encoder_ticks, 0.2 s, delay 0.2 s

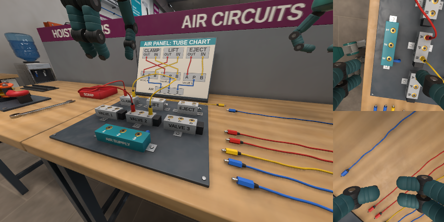R joints 107 77 -88 82 -78 93 -8, 518 -388 1070, 2 -10 -99, -83 -56 4, 19, tips 0 -19 129, 12 17 130, -12 18 130. L joints 109 50 -75 100 -74 97 60, 431 93 1071, -2 9 -100, 97 -23 -4, 73, tips 0 45 145, 12 -44 146, -12 -45 147. Torso joints 475. Base. Head 0 26. Camera 200 0 1059, 90 0 -43, 0 -100 0
3262,2928,1049,2981,1159,3101,1957,19,0,-19,129,12,17,130,-12,18,130,3293,2618,1194,3183,1211,3155,2733,73,0,45,145,12,-44,146,-12,-45,147,475,0,0,2048,2049,2341

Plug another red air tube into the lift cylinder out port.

3260,2927,1048,2976,1159,3100,1954,20,0,-19,129,12,17,130,-12,18,130,3294,2613,1193,3178,1210,3156,2732,72,0,46,145,12,-44,147,-12,-44,147,475,6,-4,2020,2048,2341
